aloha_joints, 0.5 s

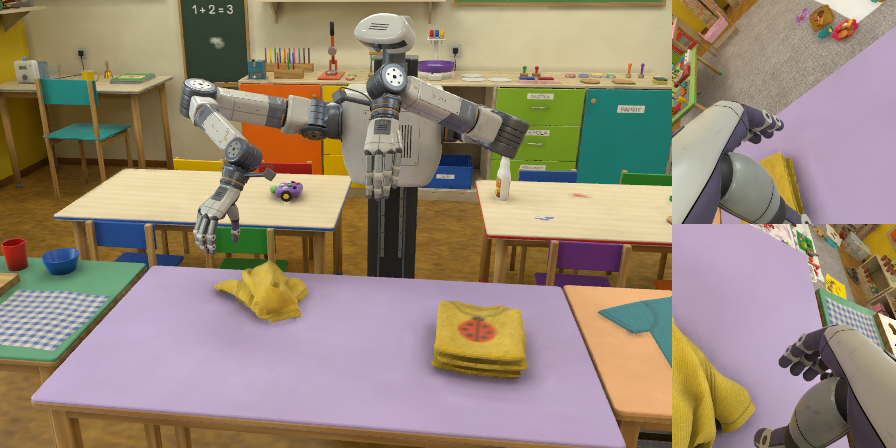R joints -50 111 40 118 59 -66 84, 522 -384 130, -1 0 -100, 88 -48 -1, 65, tips 15 7 125, 21 87 126, 4 87 125, -12 88 122, -28 89 109. L joints 97 12 -68 80 58 -98 60, 625 -7 326, 0 0 -100, -100 0 0, 96, tips 15 12 123, 21 -106 124, 4 -106 125, -13 -107 122, -28 -104 102. Torso joints 578. Camera 1933 89 752, -92 -13 -37, -13 99 -1
[1.697, 0.201, -1.186, 1.391, 1.016, -1.715, 1.049, 1.00, 0.015, 0.012, 0.123, 0.021, -0.106, 0.124, 0.004, -0.106, 0.125, -0.013, -0.107, 0.122, -0.028, -0.104, 0.102, -0.868, 1.942, 0.699, 2.056, 1.022, -1.144, 1.468, 0.67, 0.015, 0.007, 0.125, 0.021, 0.087, 0.126, 0.004, 0.087, 0.125, -0.012, 0.088, 0.122, -0.028, 0.089, 0.109, 0.578]

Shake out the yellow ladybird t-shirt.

[1.696, 0.202, -1.186, 1.392, 1.016, -1.714, 1.049, 1.00, 0.015, 0.012, 0.123, 0.021, -0.106, 0.124, 0.004, -0.106, 0.125, -0.013, -0.107, 0.122, -0.028, -0.104, 0.102, -0.897, 1.979, 0.657, 2.041, 0.979, -1.101, 1.552, 0.68, 0.015, 0.007, 0.125, 0.021, 0.087, 0.126, 0.004, 0.086, 0.125, -0.013, 0.087, 0.122, -0.028, 0.089, 0.109, 0.578]
